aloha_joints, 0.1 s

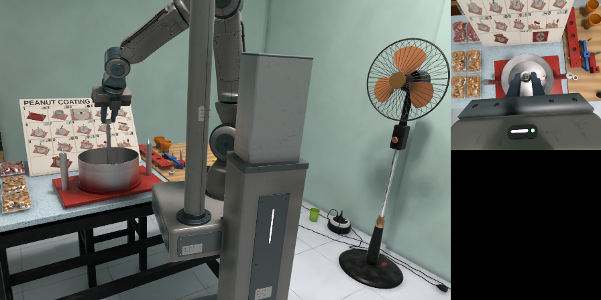R joints -49 2 12 125 -41 37 76, 348 337 249, 51 13 -85, 25 -97 1, 21. Torso joints 402. Base. Camera -785 360 489, 89 -36 -29, -35 -93 7
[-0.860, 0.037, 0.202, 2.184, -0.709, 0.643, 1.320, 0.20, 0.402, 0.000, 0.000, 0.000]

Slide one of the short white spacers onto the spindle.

[-0.861, 0.045, 0.202, 2.192, -0.726, 0.631, 1.339, 0.00, 0.402, 0.000, 0.000, 0.000]
